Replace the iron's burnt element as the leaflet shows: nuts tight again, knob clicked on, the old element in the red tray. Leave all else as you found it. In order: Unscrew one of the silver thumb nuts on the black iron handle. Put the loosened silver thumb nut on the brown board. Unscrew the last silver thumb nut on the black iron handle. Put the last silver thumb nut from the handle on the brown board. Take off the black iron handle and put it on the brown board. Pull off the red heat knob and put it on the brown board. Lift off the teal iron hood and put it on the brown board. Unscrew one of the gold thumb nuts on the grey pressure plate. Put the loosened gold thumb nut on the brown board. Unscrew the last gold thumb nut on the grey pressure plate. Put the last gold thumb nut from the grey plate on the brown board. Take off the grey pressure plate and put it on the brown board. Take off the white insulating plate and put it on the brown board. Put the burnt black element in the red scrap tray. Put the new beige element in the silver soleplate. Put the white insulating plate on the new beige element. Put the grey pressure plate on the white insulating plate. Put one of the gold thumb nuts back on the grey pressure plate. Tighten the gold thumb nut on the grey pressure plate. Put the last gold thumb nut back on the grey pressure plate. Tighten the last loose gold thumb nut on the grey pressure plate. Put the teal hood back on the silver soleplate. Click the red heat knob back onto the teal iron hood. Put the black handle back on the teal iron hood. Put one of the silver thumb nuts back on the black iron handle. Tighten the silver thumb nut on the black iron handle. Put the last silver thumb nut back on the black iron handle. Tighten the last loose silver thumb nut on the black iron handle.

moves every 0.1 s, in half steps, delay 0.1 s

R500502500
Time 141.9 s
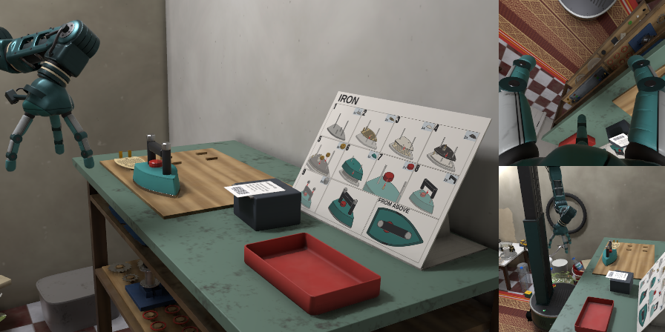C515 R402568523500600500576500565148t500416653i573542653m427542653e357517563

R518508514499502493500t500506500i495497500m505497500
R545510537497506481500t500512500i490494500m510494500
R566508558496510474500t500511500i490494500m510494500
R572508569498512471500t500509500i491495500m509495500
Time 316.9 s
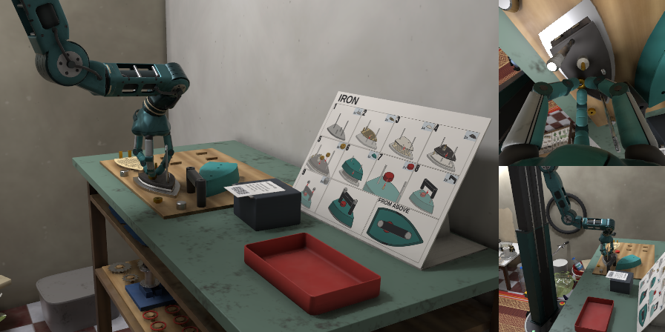C515 R441593588500600499581499442011t500486652i513507653m488507652e404523541

R496510498502604501500i499500499
R499522502502566501500
R502526501501504498500
R500524500499436497500
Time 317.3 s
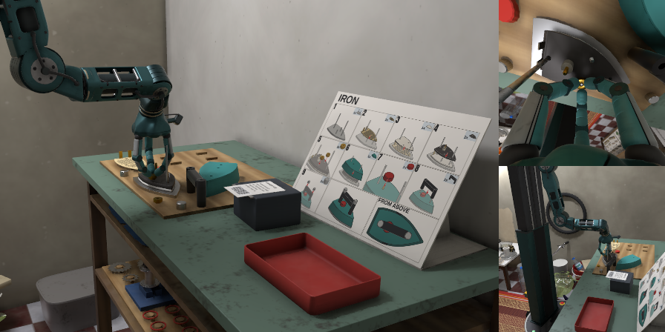C515 R441593588500600500533500405010t500486652i511506652m488507652e395526533

R500524500498390499500m500500501
R500524500499374502500
R500516500498392504500i501501502
R500506500498430504500t500499501
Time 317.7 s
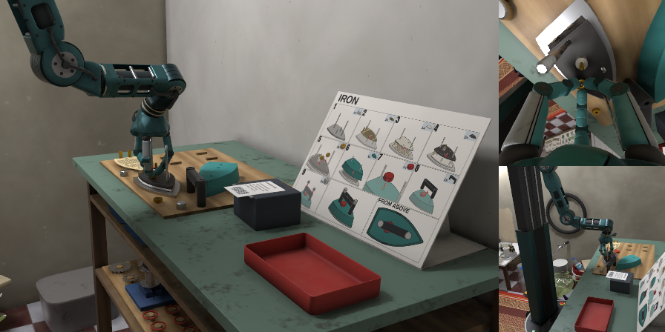C515 R441593588501600501587499451010t500487652i511506651m488507652e403523539

R500502500499492502500
R500502500500560500500
R498504499500606500500
R497504497500622500500i500500499
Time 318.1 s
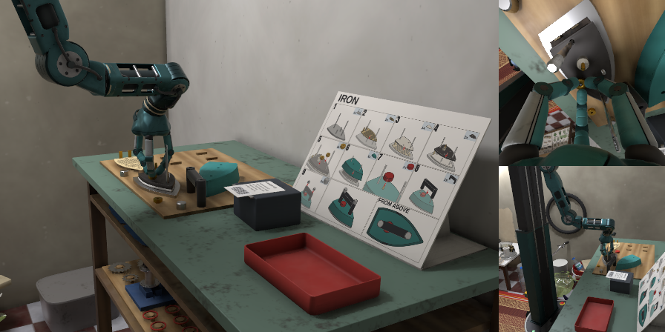C515 R441593588501600500581499441012t500486653i512507653m488507653e404523540

R496510498502604501500
R498522499502566501500t500501500
R502526501501504498500
R500524500498434499500
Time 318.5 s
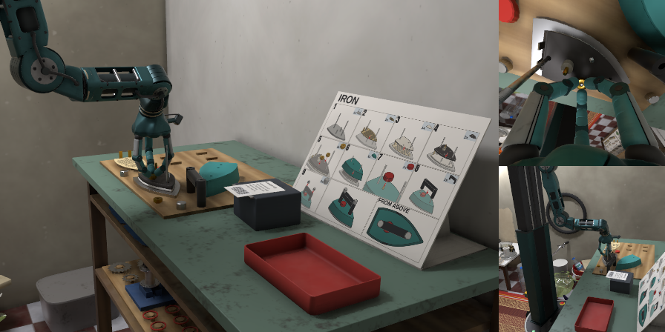C515 R441593588500600500532500405011t500486653i511507651m487507653e395526533

R500524500498390499500t500501499i501500502
R500522500499374502500
R500516500499392502500m501499500
R500506500498430504500
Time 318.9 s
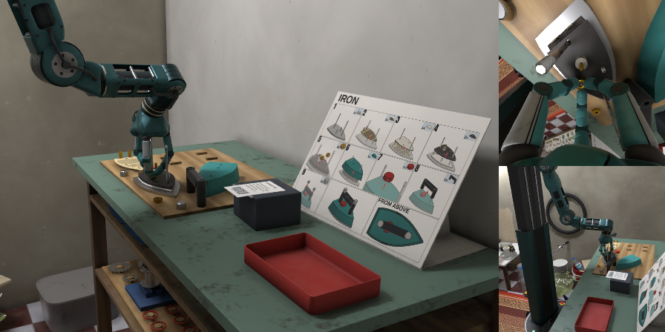C515 R441593588501600501587499451011t500486652i511506651m487507652e403523540

R500500500498492504500i502501502
R500502500499560502500i502501502m502499500
R499504497500606500500i501500500
R495504496500622500500
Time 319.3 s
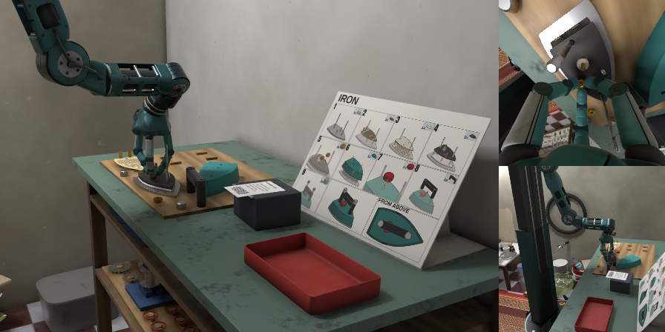C515 R441593588500600500581500442011t500487652i513507653m488507653e404523541

R496510498500604500500i499500499
R499522502503566499500m499500500
R501526503501504498500
R500524500500436500500t500499500
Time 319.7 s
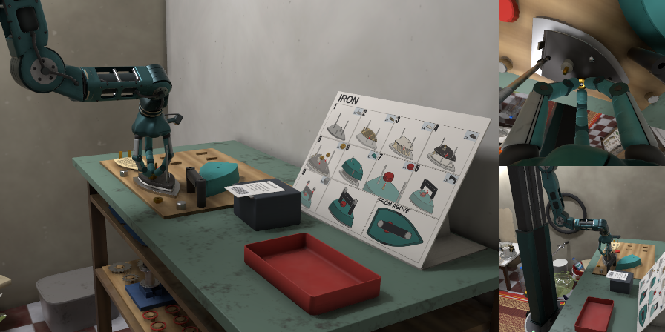C515 R441593588500600500532500405010t500487652i512507652m488507652e395526533

R500524500498390499500t500499501
R500524500499374502500
R500516500499392502500
R500506500499430502500
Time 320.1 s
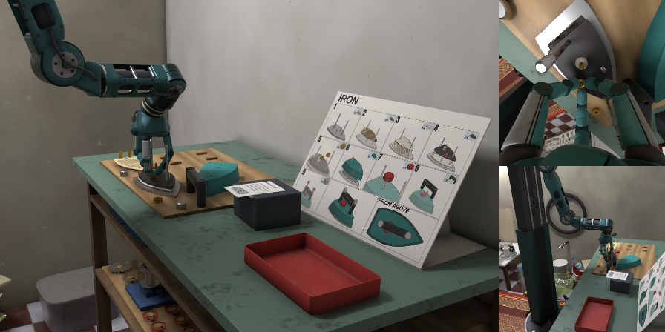C515 R441593588501600500587500451010t500487652i512507652m488507652e403523539

R500502500499492502500i501500502m499500502
R500502500499560502500
R498504499500606500500i500500501
R496504498500622500500i499500499
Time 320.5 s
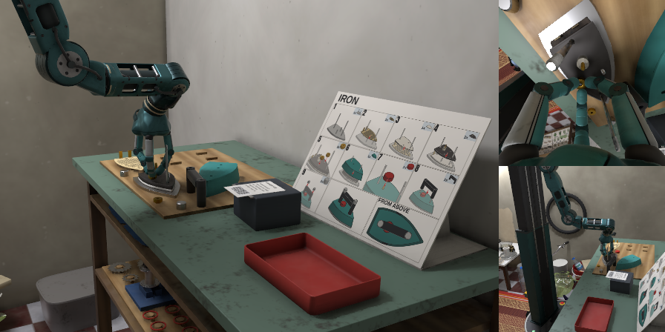C515 R441593588500600500581500442012t500486653i513507654m488507653e404523540

R496510498502604501500
R498522499502566501500m500500499
R500526500501504498500m501500499
R498524499498436499500
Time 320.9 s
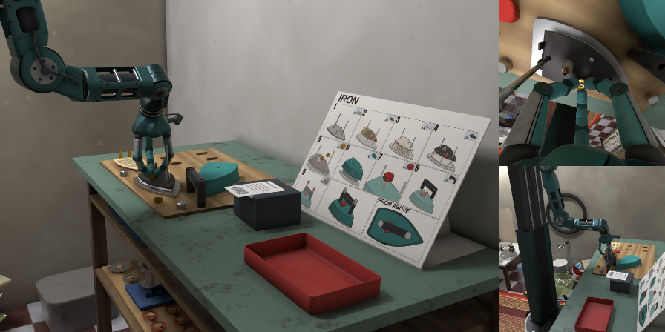C515 R441593588500600501533501405011t500486653i511506651m487508653e395526533

R498524499498390499500
R500522500497372501500t500501499i502501502m502499499
R498516499498392504500
R498506499498432504500
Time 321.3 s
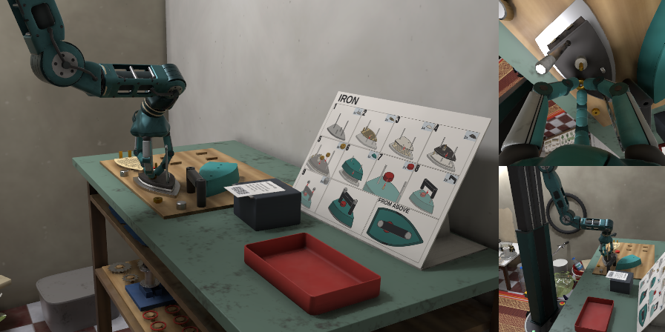C515 R441593588501600501587499451011t500486652i510506651m487508653e403523539

R498500499499466502500i503502503
R498500499499486502500m503499499
Rm502499500
Ri500500499m500500501
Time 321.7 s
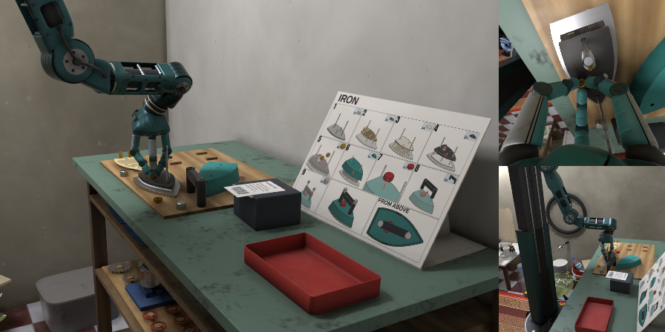C515 R441592588500600500596500471011t500486652i513508654m489507652e406522543

R500506500i499499499
R500506500500526500500
R502508501498572499500t500500501
R501508498500610500500
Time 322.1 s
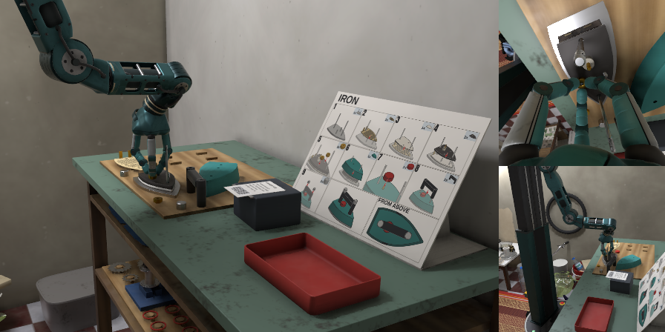C515 R441592588500600500591500459011t500487652i512507653m488507653e406522542

R499506497500624500500
R496510498502604501500
R497522501503566499500
R499526502501504498500
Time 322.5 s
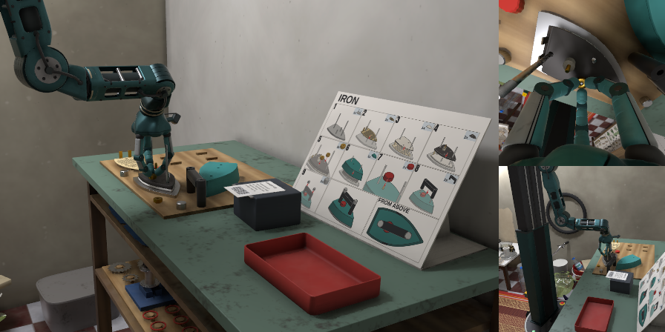C515 R441593588499600500537500407011t500487653i512507653m488507653e396525534

R500524500499436497500t500499500
R500524500498390499500
R502524501499374502500t500499500
R500518500499394502500
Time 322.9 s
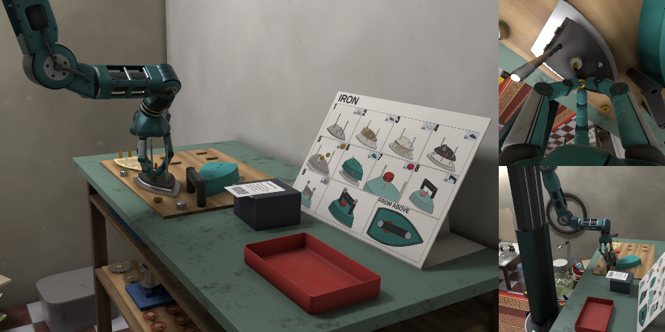C515 R441593588501600500575499434011t500487652i512507652m488507652e400524537

R500506500499432502500
R500502500499492502500
R500502500499560502500
R500504500500606500500m500500499
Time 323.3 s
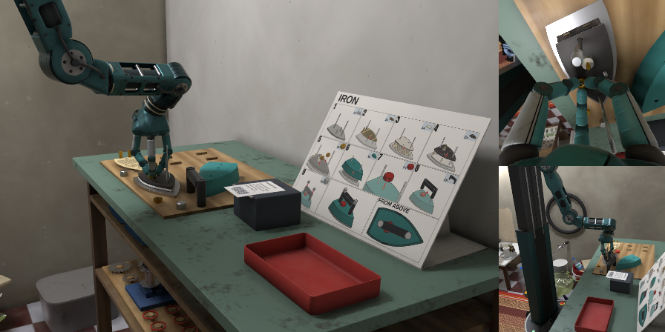C515 R441593588500600500591500459011t500486652i512507653m488507653e406522542

R496504498500622500500
R496510498502604501500
R497522501503564499500
R502526501501504498500
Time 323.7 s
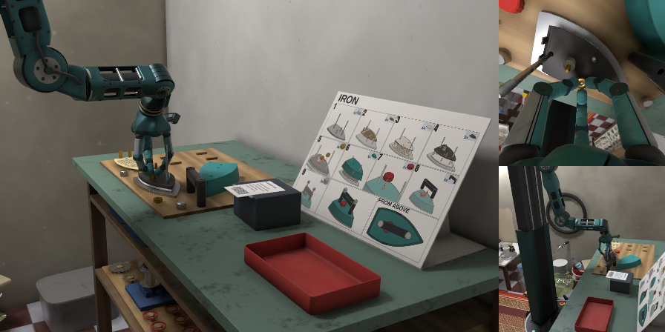C515 R441593588499600500537500407011t500486652i512507652m488507652e396525534

R500524500498436499500m500500501
R500524500498390499500
R500524500499374502500
R500516500499392502500
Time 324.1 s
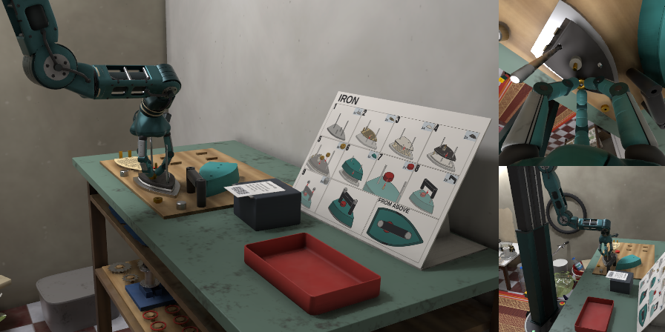C515 R441593588501600500575499434011t500486652i511507652m488507651e400524537

R500506500498432504500
R500502500499492502500m500500502
R500502500499560502500i501501501
R498504499500606500500
